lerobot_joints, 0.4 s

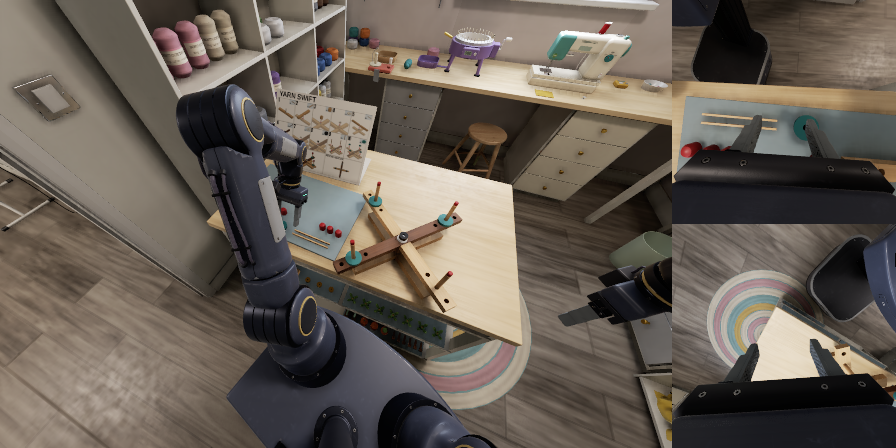R joints -3 8 2 99 -21 75 -40, 406 -261 232, 0 0 -100, -77 64 0, 70. L joints 25 22 -13 99 -21 72 -13, 292 449 84, -40 -10 -91, -22 98 -1, 60. Torso joints 468. Base. Head 37 54. Camera 31 45 673, 47 36 -81, 61 -80 0
{"right_j1.pos": -2.6, "right_j2.pos": 7.9, "right_j3.pos": 1.8, "right_j4.pos": 99.2, "right_j5.pos": -21.1, "right_j6.pos": 75.3, "right_j7.pos": -39.9, "right_grip.pos": 63, "left_j1.pos": 25.4, "left_j2.pos": 22.1, "left_j3.pos": -13.0, "left_j4.pos": 98.6, "left_j5.pos": -21.1, "left_j6.pos": 72.4, "left_j7.pos": -12.6, "left_grip.pos": 54, "t1.pos": 468.3, "forward.pos": 0.0, "left.pos": 0.0, "turn_left.pos": 0.0, "pan.pos": 37.3, "tilt.pos": 53.6}

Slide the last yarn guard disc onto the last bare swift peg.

{"right_j1.pos": -2.7, "right_j2.pos": 7.9, "right_j3.pos": 1.8, "right_j4.pos": 99.2, "right_j5.pos": -21.1, "right_j6.pos": 75.4, "right_j7.pos": -39.9, "right_grip.pos": 63, "left_j1.pos": 30.6, "left_j2.pos": 26.7, "left_j3.pos": -14.2, "left_j4.pos": 93.5, "left_j5.pos": -21.5, "left_j6.pos": 69.8, "left_j7.pos": -19.6, "left_grip.pos": 54, "t1.pos": 468.3, "forward.pos": 0.1, "left.pos": -0.2, "turn_left.pos": 0.0, "pan.pos": 37.3, "tilt.pos": 53.6}
